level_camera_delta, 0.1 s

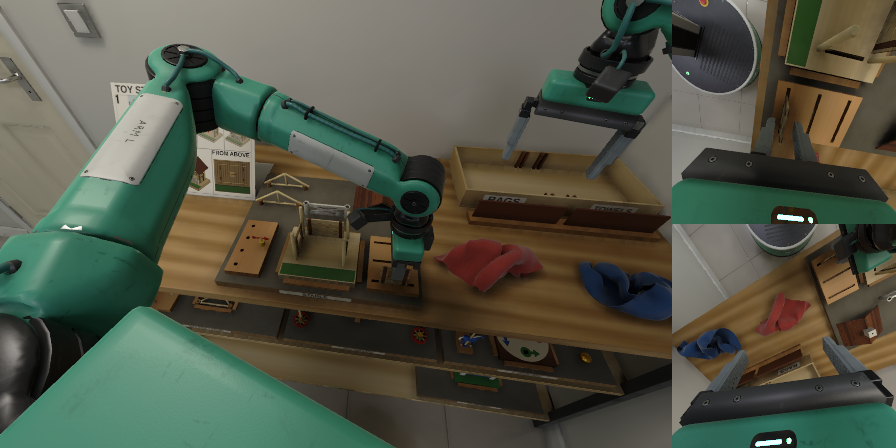R 338 260 387, 0 100 1, -90 0 44, 110. L 123 479 335, 0 100 0, 12 0 99, 26. Camera 574, 0 72 69, 100 0 0

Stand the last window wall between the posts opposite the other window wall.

R499500500 L500516500500502500500
